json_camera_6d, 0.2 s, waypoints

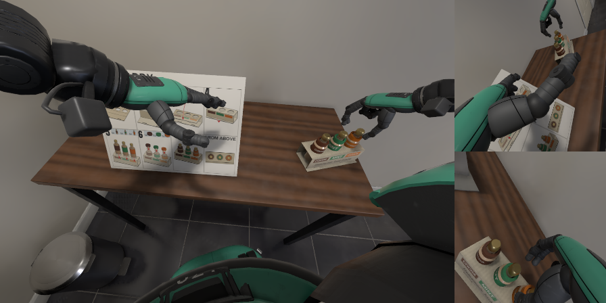R 387 -71 489, -4 58 81, -50 -72 49, 52, tips 15 13 125, 23 80 125, 6 80 126, -10 40 66, -21 39 59. L -90 -41 336, 7 53 85, -77 57 -29, 82, tips 116 -44 45, 27 -143 97, 3 -139 116, -7 -127 114, -17 -39 55. Base. Camera 488, 3 -60 -80
{"right": {"position": [0.387, -0.071, 0.489], "rotation": [-0.868, 0.382, -0.318, -0.496, -0.715, 0.493], "gripper": 0.052, "thumb": [0.015, 0.013, 0.125], "index": [0.023, 0.080, 0.125], "middle": [0.006, 0.080, 0.126], "ring": [-0.010, 0.040, 0.066], "little": [-0.021, 0.039, 0.059]}, "left": {"position": [-0.090, -0.041, 0.336], "rotation": [0.639, 0.629, -0.444, -0.766, 0.573, -0.291], "gripper": 0.082, "thumb": [0.116, -0.044, 0.045], "index": [0.027, -0.143, 0.097], "middle": [0.003, -0.139, 0.116], "ring": [-0.007, -0.127, 0.114], "little": [-0.017, -0.039, 0.055]}, "base": [0.000, 0.000, 0.000]}

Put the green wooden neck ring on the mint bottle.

{"right": {"position": [0.434, -0.074, 0.462], "rotation": [-0.864, 0.384, -0.324, -0.501, -0.713, 0.490], "gripper": 0.053, "thumb": [0.015, 0.014, 0.125], "index": [0.023, 0.080, 0.125], "middle": [0.006, 0.081, 0.126], "ring": [-0.010, 0.041, 0.065], "little": [-0.021, 0.040, 0.058]}, "left": {"position": [-0.089, -0.040, 0.336], "rotation": [0.639, 0.629, -0.443, -0.766, 0.573, -0.291], "gripper": 0.081, "thumb": [0.116, -0.044, 0.045], "index": [0.027, -0.143, 0.097], "middle": [-0.001, -0.139, 0.117], "ring": [-0.003, -0.127, 0.113], "little": [-0.017, -0.039, 0.055]}, "base": [0.000, 0.000, 0.000]}
